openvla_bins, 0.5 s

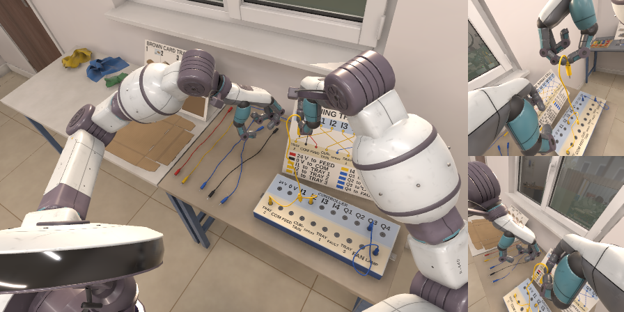R 163 -77 763, -11 61 79, 6 -79 61, 0, tips 24 45 134, 28 65 136, 9 56 78. L 77 -65 880, 24 75 62, -88 43 -18, 19, tips 24 -30 135, 26 -85 135, 8 -54 92. Base. Camera 1084, -14 -61 -78

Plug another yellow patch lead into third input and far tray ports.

128 128 128 128 128 128 0 128 128 128 128 128 128 128 128 128 128 129 130 128 128 128 43 128 128 127 128 128 128 128 128 128 128 128 128
